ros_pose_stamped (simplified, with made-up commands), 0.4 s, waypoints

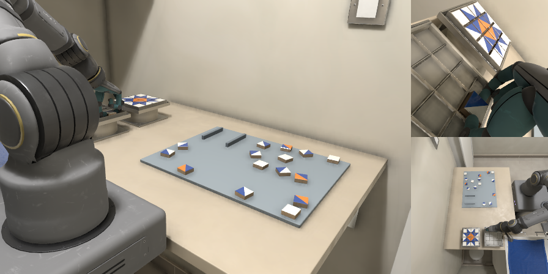R 401 347 58, 0 0 -100, 100 0 0, 13, tips 14 22 91, 15 56 92, 5 38 53. Base. Camera -129 -400 346, 74 57 -36, 62 -78 3
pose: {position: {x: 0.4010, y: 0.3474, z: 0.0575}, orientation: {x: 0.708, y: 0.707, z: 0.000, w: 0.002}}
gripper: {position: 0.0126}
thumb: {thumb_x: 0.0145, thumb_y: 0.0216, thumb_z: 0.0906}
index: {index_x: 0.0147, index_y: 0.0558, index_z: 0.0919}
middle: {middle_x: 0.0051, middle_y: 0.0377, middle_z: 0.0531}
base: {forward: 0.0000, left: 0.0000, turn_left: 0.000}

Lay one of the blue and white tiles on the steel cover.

pose: {position: {x: 0.4009, y: 0.3474, z: 0.0571}, orientation: {x: 0.708, y: 0.707, z: 0.000, w: 0.001}}
gripper: {position: 0.0171}
thumb: {thumb_x: 0.0145, thumb_y: 0.0180, thumb_z: 0.0905}
index: {index_x: 0.0145, index_y: 0.0592, index_z: 0.0919}
middle: {middle_x: 0.0052, middle_y: 0.0378, middle_z: 0.0531}
base: {forward: 0.0001, left: 0.0001, turn_left: -0.001}
